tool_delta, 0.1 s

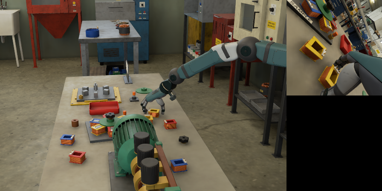R 50 658 1621, 6 96 29, -98 0 20, 70, tips 15 5 125, 21 90 125, 4 89 125. Base. Camera 681, 0 33 94, 100 1 0

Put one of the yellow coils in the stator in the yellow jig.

R500500500500500500487t500508500i500491500m500491500
